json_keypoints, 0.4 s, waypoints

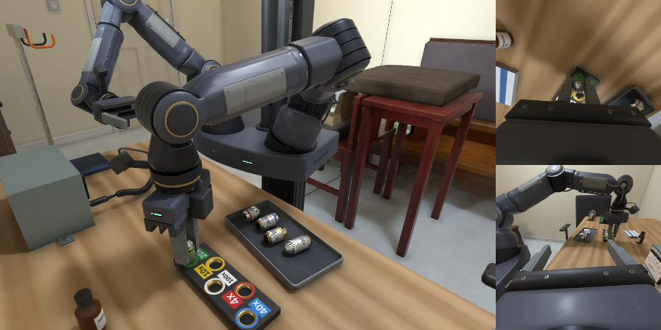R 445 -45 150, -4 100 -7, 100 4 7, 110. L 620 265 37, 0 0 -100, -96 -29 0, 22. Camera 861 565 370, -72 -53 -45, -59 81 -1
{"right": {"points": [449.5, -164.3, 158.1, 380.0, -47.6, 145.4, 509.6, -41.8, 154.2]}, "left": {"points": [620.2, 265.5, 156.9, 600.0, 259.1, 36.9, 640.3, 271.5, 36.8]}}

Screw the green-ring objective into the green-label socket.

{"right": {"points": [449.6, -164.1, 158.1, 380.0, -47.4, 145.3, 509.6, -41.6, 154.2]}, "left": {"points": [620.3, 265.3, 157.0, 605.0, 277.2, 37.0, 634.9, 253.2, 37.0]}}
